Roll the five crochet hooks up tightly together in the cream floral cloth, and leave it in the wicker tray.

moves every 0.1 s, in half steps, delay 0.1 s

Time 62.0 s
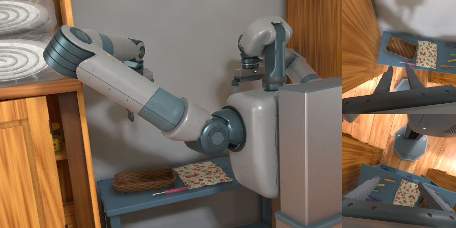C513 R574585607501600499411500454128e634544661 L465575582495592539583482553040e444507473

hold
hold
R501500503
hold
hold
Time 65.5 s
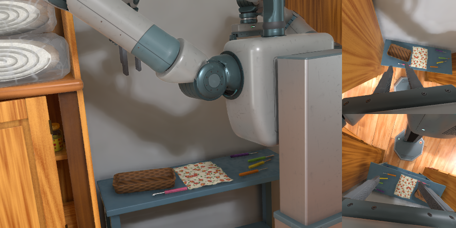C513 R575542606500600500411500454128e632504661 L466532581494591540583482553040e443468473

R503446499e499450502 L501446498e498446504
R503442499e499446502 L501442498e498444504
R501442498e499446502 L504442497e498442504
R501442498e500444500 L504440497e500440504
R504442497e500446500 L504440497e500440504
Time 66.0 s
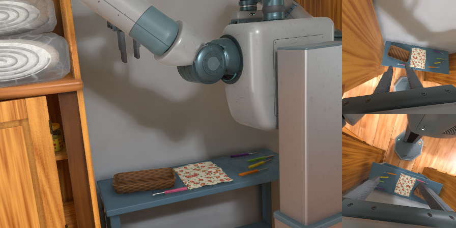C513 R575531606500600500411500454128e632493662 L466521581494591540583482553040e443457473

R504442497e502446501 L503440499e500440504
R504444497e500448500 L503442499e500442504
R503444499e500448500 L503442499e500444504
R503444499e500450500 L504444497e500444504
R503448499e499452502 L504448497e497446505
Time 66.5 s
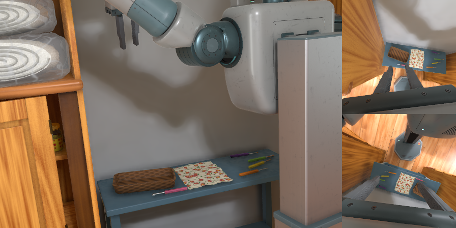C513 R575520606500600500411500454128e632481661 L466510581494591540583482553040e443445473

R504456497e501456503 L504456497e494446506
R504468497e501466503 L503468499e496458507
R504480497 L503478499e497472505
hold
R503494499
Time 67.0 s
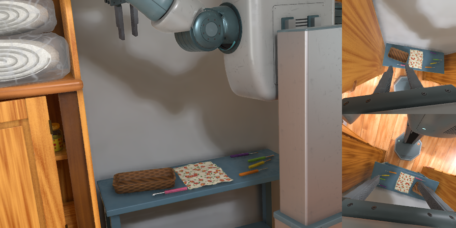C513 R575513606500600500411500454128e632472662 L466503581494591540583482553040e443436473

hold
hold
hold
R498500495496504500460e503500499 L508490498503502499494
R494506490492510498460e507496499 L515482497505504498500
R484514483484520496460e508494498 L526466494512510495500
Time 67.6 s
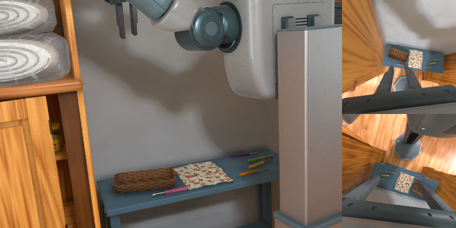C513 R575513606500600499411500455113e633472662 L466502581495591541583482552034e443435473

R475524475476530494460e501510503 L537450490518514492500
R461534468464542490460e493534510 L549428481527520487500
R447544458456554485475 L558412472535526485500
R436552454450564480500 L562402456543530480500
R426556451445572475500 L559400441544532476500
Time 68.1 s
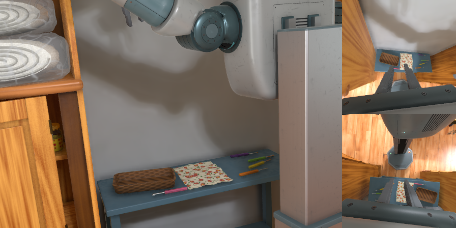C513 R568519600504597477402499480034e632475663 L474490578507583555587468537034e440445464

R420558450443576472500e477600517 L549410426545532472500
R415556450444578470500e479604514 L537424418544530469500
R413556456445578468500e484602509 L523448415539526466500
R411554459445578466500 L509468416532522465500
R409554463444578465500 L496492423527518462500
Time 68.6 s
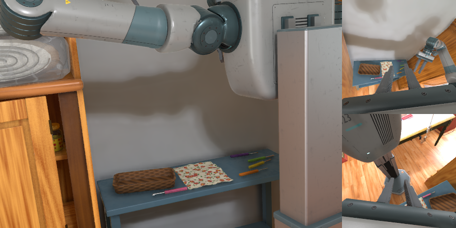C513 R550531590500580440407522529034e626493666 L482474562534559573582444507034e428483456

R409552467443578463500 L487514427520514458500e478730592
R408550473443576463500 L479538434513512455500
R408548478444576461500e506588492 L474558438508508452500
R406546481442574460500e507582490 L470580446500506445500
R405544488440574459500 L470600454493502442500
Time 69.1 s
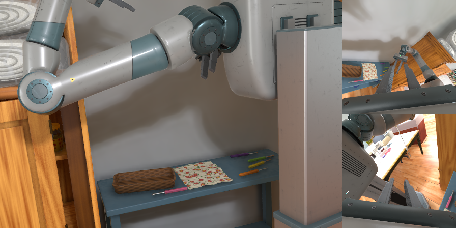C513 R531542584480553418443562554034e626513665 L478479549555535576562422491034e423530474

R405542495438572460500 L475616466485500440500
R408540503438570460500 L482624474478496439500
R411540509437568462500 L491630484471494439500
R415538516435568461500 L499632488467494439500
R420536523434566462500 L508634493461492441500e637614464
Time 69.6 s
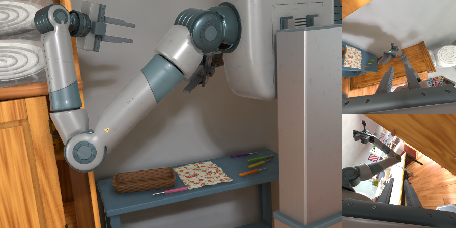C513 R511551584450526418489593536034e627529662 L473503543565517574523403502034e443570481

R425536530431566463500 L515634497459492442500e638596458
R430538537430564465500 L522630501454492441500e636578450
R435540545429564464500 L529628504451492442500e632560444
R445542552428564466500 L536626508449492443500e626542434
R453544559425562467500 L541624508447490447500e617516404
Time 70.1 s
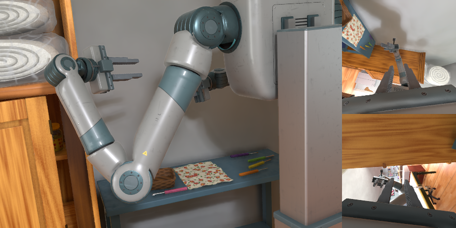C513 R495559591421508439521597485034e630544657 L476530543567510574480407531034e471590472

R462548563424562468500 L547622509444490447500e607500398
R470552568423562470500 L552618509441490448500e594492410
R482558572422562472500 L554616513440490447500e584492432
R491562577423562475500 L557614517439492449500e572492446
R503568579422562476500e529600420 L559612520438492451500e560490455
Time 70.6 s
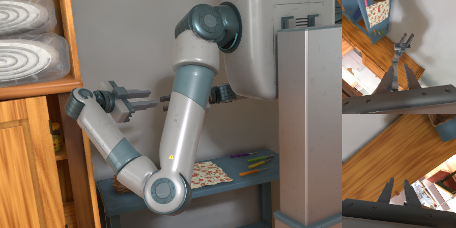C513 R488568602404503471523571433034e634560648 L484552546567513573450436558034e494592455

R514572580422562476500e528598413 L560610523436492454500e548490465
R526578579421562478500e528594409 L563608527434492458500e535492473
R535582578423564479500e525588407 L563608531434492462500e520494484
R548586576424564482500e524582404 L562608540434492467500e505500498
R558588574423566484500e521574405 L561608546434494471500e492508514
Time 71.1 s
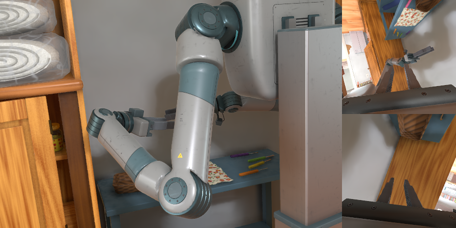C513 R491585620402517513490517402034e639579631 L497577552569524568432491573034e504591448

R571592572423568486500e521568405 L560608557436496479500e478516533
R580594567425568487500e516560406 L556606564439498488500e467524553
R590594564429570489500e516554406 L552604573444502499500e459530573
R598594559430570490500 L547602577450504509500e454534591
R606592552432572491500 L540600583457508520500e452534606
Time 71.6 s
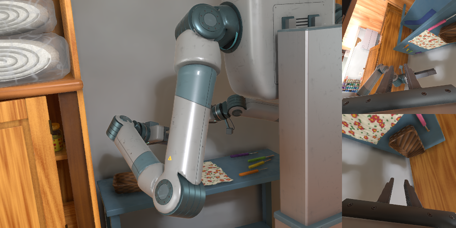C513 R506604635418541540446470421034e644592613 L508599565572542554432530567034e500594455

R615592548432574491500 L532598585464512529500e453534618
R621590540437576491500 L522594586472516540500
R627586534438578492500 L513594586477520547500
R633582528440578493500 L500592581484526555500
R635578520442580494500e499522434 L488590578490530561500
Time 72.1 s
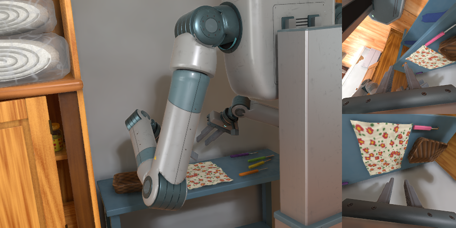C513 R527622643443565550418450471034e646600596 L514617581566566537432531567034e491601478

R637574514444582495500e498518440 L471586571495534565500
R638570506446582496500 L459582564498536567500
R639564499446584494500 L442576557502540569500
R637558489448584495500e488514450 L430570551502542569500
R628550482451582494500e491508466 L420560543501542566500
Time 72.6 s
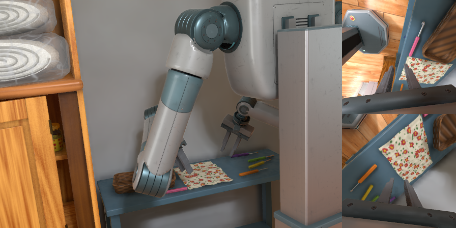C513 R557639646475588541422457546034e647604583 L507637597534592520444502583034e481600500

R612542476454576496500e493506471 L417550537502540560500
R593532475461566497500e488506476 L421538528502534551500
R574524476469554499500 L431528522502528542500
R552516478476540498500 L447518515501520532500
R534508484485526499500 L463510510499514522500
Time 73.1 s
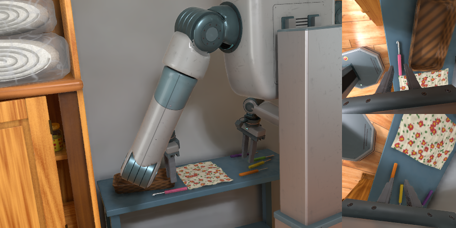C513 R577647641492597521455478586034e646606575 L491646604501599516469485594034e473596510

R518502492492514498500
hold
R504500497 L498500499501502503500
hold
hold
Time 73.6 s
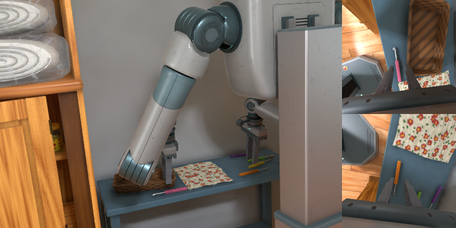C513 R581648640494598517462483591034e644606574 L488648605495599516475483595034e471595512

hold
hold
hold
R501496498
hold
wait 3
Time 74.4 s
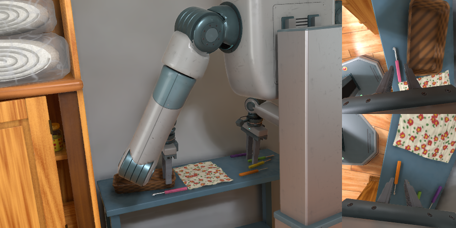C513 R581647640495598517462482591034e644606574 L488648605494598517475483595034e471595512

R501518498488502496500 L501518498488500496497
R503536499479504493500 L503534499479500493500
R502550501472506492500 L502548501473500490500
R502554501474506493500 L504550502475500491500
R501552498482504495500 L503550499482500495500
R502548496 L504544497
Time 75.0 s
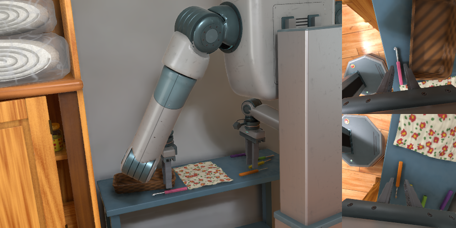C513 R581654640499600504464496593034e639606578 L488654605499600504475496597031e472595519

R502532496 L502530496
R502516496500500500466 L502516496500500500469
R501504498 L501504498
R500498500 L500498500
hold
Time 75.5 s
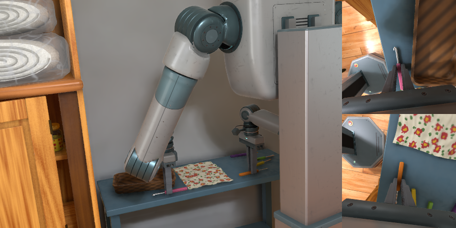C513 R581661640500600500465500594013e638606578 L488661605500600500475500597013e474596521

R500494500 L500492500502500501500
R501478498506500501500e512498499 L501472498510500503500
R501460498513500505500 L501448498518500505500
R502444496520500506500 L501428498526500507500e479494459
R502440496521500507500 L501422498528500508500e477494458
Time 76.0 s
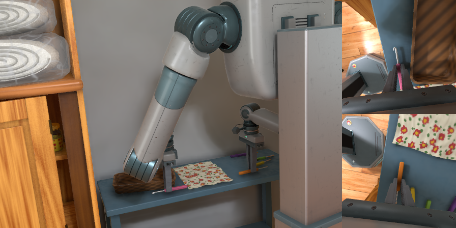C513 R581658640499600503465497594013e639606577 L488657605499600504475496597013e473596518

R502454496 L501442498521500507500
R501472498508500502500 L501466498
hold
hold
hold
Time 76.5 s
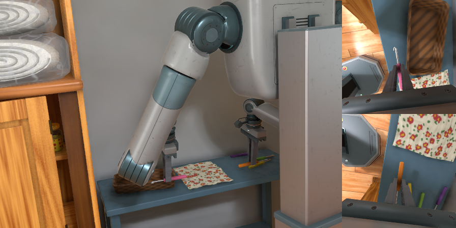C513 R581650640496599512465487593013e642606575 L488647605495598517475482595013e470595512

hold
hold
hold
R503500499
hold
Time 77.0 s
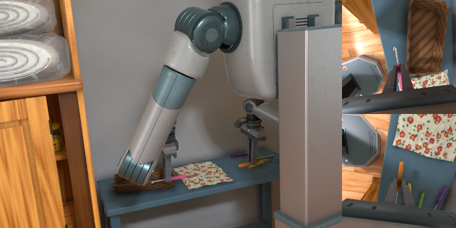C513 R581650640496599512465487593013e642606574 L488647605495598517475482595013e470595512

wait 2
R471498503
R439498508497502501500
R397498515496506500500
R366498521496508500500e375494547
R346498524496508500500e361486553
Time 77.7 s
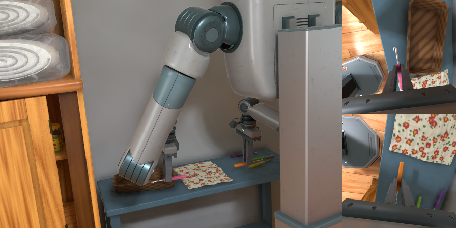C513 R573650641496599511466488593013e635607577 L488647605495598517475482595013e470595512

R339498525496508500500e356476552
R339498525496508500500e354466549
R342498524496508500500e356458548
R359500522496508500500e372454545
R380508517496506500500
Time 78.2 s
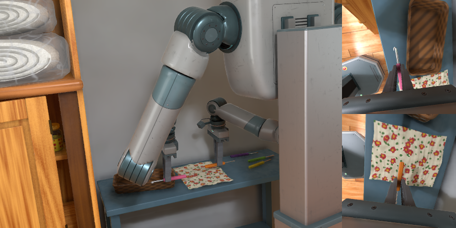C513 R544651646498600507471492595013e606602587 L488647605495598517475482595013e470595512

R418526513491504500500
R453544507489502499500
R480550503
R496544500496500500500
R501528498
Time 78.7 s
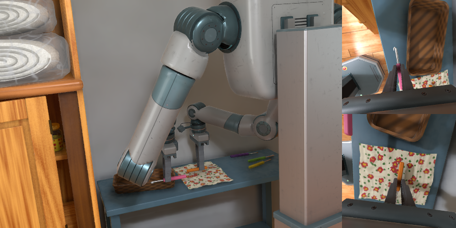C513 R524657649500600501474499597013e589595594 L488647605495598517475482595013e470595512

R503514499500500500510
R503504499500500500505
R503498499
hold
R503492499
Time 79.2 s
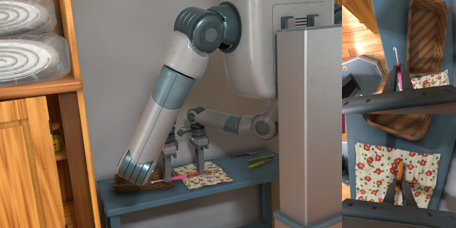C513 R524661649500600500474500597018e589594594 L488647605495598517475482595013e470595512

R505470498504500502500
R513446500509498505500 L505498503
R537438506512494504500 L523498521
R569446512510490503516e564524498 L544498544498500499500
R610464520508486502500e594528507 L574498574496500500500
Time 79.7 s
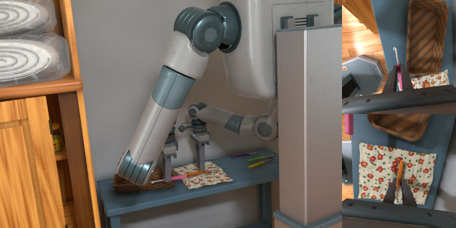C513 R525654649499600504473496596018e592596592 L488647606495598517475482595013e471595513

R640478527506480501500e620530510 L595496598
R658488530504478500500e634526508 L610496613496500500500
R667492530505476498500e640520509 L614494618
R668492529505476498500e643512508 L611496614496500498500
R667492528505476498500e644504507 L605500606496500498500
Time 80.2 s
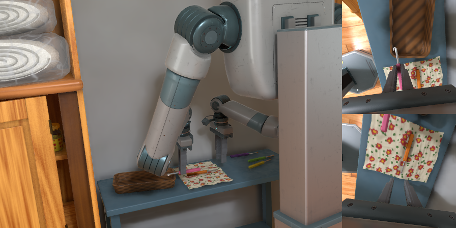C513 R552649655497600509461491592034e615602593 L506647624495599514475486596013e485597535

R666492530505476498500e644496507 L582510585495500497500
R661492529504476497500e639488504 L556520557493500496500
R639492524504480497500e621484503 L530520529
R610492518504484497500
R568494509 L504502502500500500500
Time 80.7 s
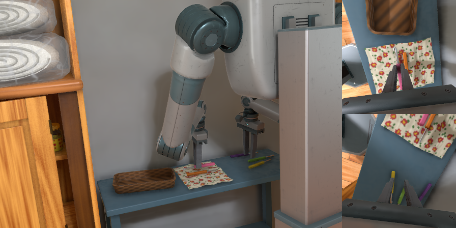C513 R585648661496599512447488584034e644602593 L522650641497600509474491596013e498593554

L499498497
L499498497
hold
R500498500500500500500
hold
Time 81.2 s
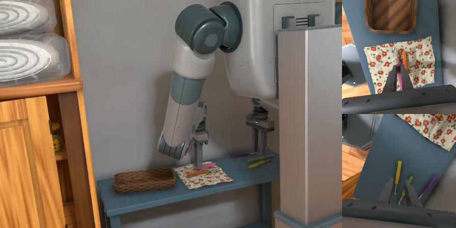C513 R593648662496599513443487581034e652600593 L522650641497600509474491596013e499593554

hold
R499498497
hold
R497498496 L497498496
hold
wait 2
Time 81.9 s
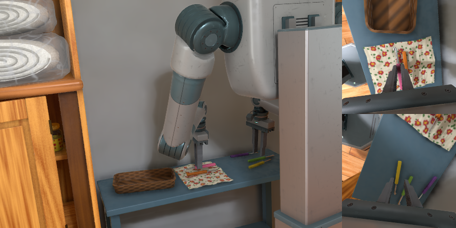C513 R593648663496599513443487581034e652600593 L522650641497600509474491596013e499593554

R499516497490500497500 L499522497492500498500
R499536497482502495500 L499544497485500494500
R501550498479502493500 L498556499485500494500
R501554498481502492500 L498552499488500496500
R501548498 L499534497
R500542496 L500516496498500499510
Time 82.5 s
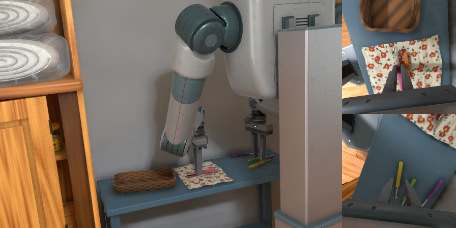C513 R593654663499600504444496582034e648600596 L522657641499600502474498597013e501591558

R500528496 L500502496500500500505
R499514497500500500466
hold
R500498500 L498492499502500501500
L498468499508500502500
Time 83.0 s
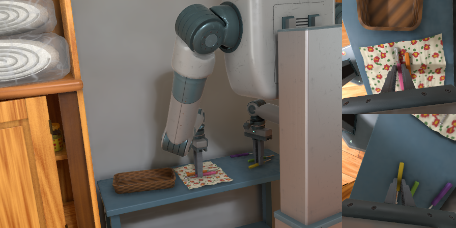C513 R593661662500600500444500583013e646600596 L522660641500600500474500597018e502591558

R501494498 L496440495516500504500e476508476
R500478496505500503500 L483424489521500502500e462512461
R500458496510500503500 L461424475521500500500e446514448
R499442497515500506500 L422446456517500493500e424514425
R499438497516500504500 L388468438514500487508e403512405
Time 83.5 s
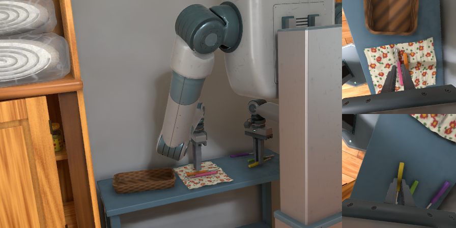C513 R594658663499600502444498583013e647600595 L520650640498600510474490596018e496593552

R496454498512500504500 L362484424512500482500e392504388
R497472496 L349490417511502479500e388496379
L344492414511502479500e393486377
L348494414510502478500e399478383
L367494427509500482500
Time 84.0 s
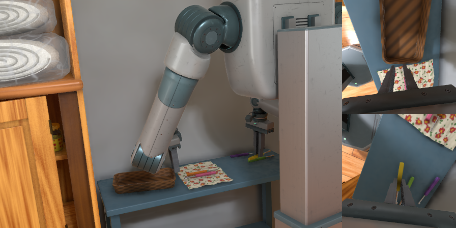C513 R593650662497600509444491582013e650600593 L497646628508598518473485595026e476594530

L395494442508500486500
L436494463505500491500
L467496480
hold
hold
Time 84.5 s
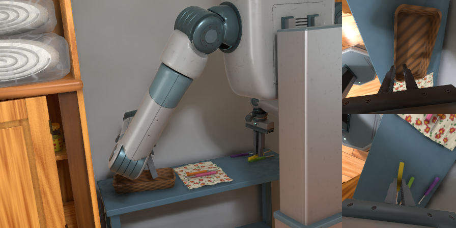C513 R593650662497600509444491582013e650600593 L474645615519595523472483594026e464591515

hold
hold
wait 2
R502500501
hold
hold
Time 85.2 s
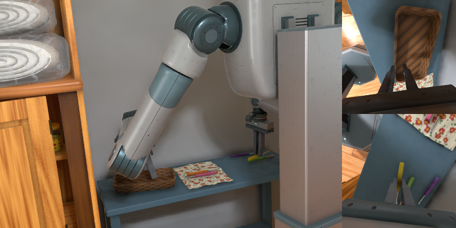C513 R593650662497600509444491582013e650600593 L473645615519595523472483594026e464591515

R501498498
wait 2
R474498486502504501500
R440498472502510501500
R398498457502514501500e420518484
R370498446502518501500e397520481
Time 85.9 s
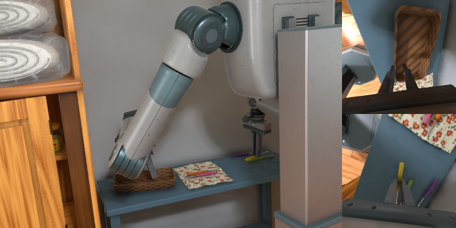C513 R590650661497599510445490583013e648601592 L474645615519595523472483594026e464591515

R352498437501520503500e382518475
R345498433501522503500e374514469
R343498432500522504500e371508465
R345498433502524505500e369500464
R344498435502524505500e370494462
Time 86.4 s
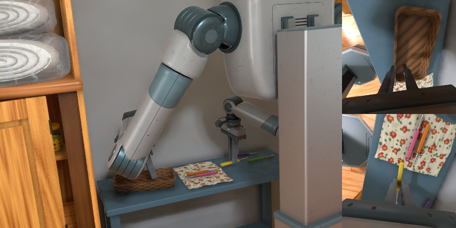C513 R558650648497599510459489591013e625605587 L473645615519595523472483594026e463591515

R349500435503522504500e374488464
R367504443499518502500e388484472
R393512454496514500500e414480495
R432528470486510497500e444480524
R464542483480506496500e461480538
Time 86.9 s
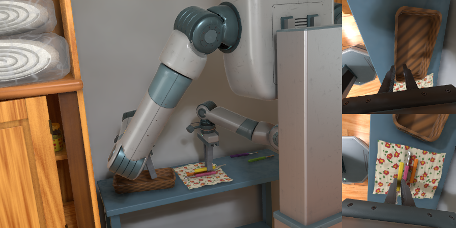C513 R532651637498599511472489595013e601603580 L473645615519595523472483594026e464591515

R488548493481504497500e478486533
R497544496488502498500
R502530496
R503514499497500501510
R503502499499500502505
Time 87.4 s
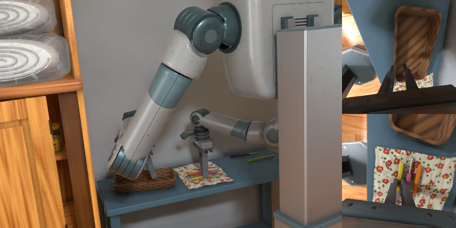C513 R527660635501600500474500597013e596600585 L473645615519595523472483594026e464591515

R502496501
hold
R503494499
R503484499
R503472499
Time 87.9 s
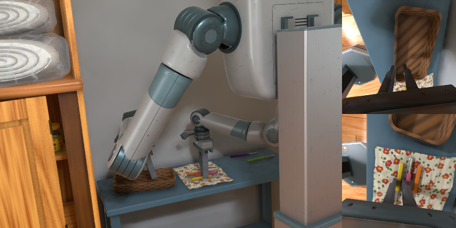C513 R527660635500600500474500597018e596600585 L473645615519595523472483594026e464591515

R500466509
R497470519500500500540
R494482528500500500540
R492492532500500500540
R494504528500500500530
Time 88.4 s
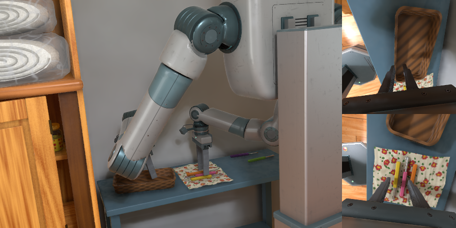C513 R526655638500600500474500597058e595599587 L473645615519595523472483594026e464591515

R497514523
R500524513
R501530507
R501522503
R503512499500500500460
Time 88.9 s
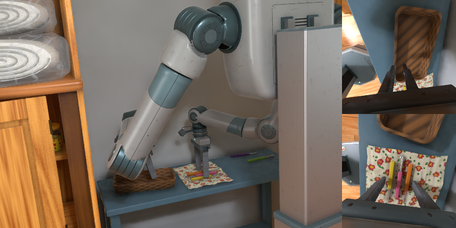C513 R525659642500600500474500597088e593597590 L473645615519595523472483594026e464591514

R503502499502500501460
R503498499500500500472
hold
hold
hold
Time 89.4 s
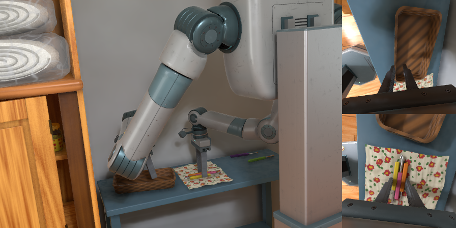C513 R525660642500600500474500597041e593597590 L473645615519595523472483594026e463591514

R503496499502500501509
hold
R503492499
R504472500505500503500
R510452503512498504500e520508497
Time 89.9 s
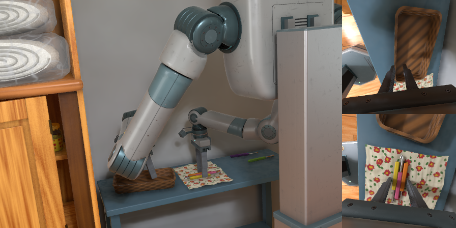C513 R525659642500600500474500597050e593598590 L473645615519595523472483594026e463591514

R529442513513498505500e537512499
R557448526512498502484e553514508
R592464545508496502500e571512520
R618478559502494501500e585510532
R638488569498494499500e595506539
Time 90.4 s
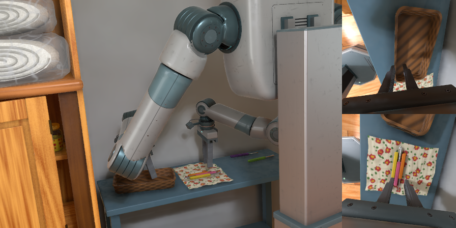C513 R535650647498600508473491596034e601600590 L473645615519595523472483594026e464591515

R647492574496494498500e599502544
R650492576496494498500e599498544
R650492576496494498500e599492544
R650492576496494498500e599488544
R648492575498494499500e597482543
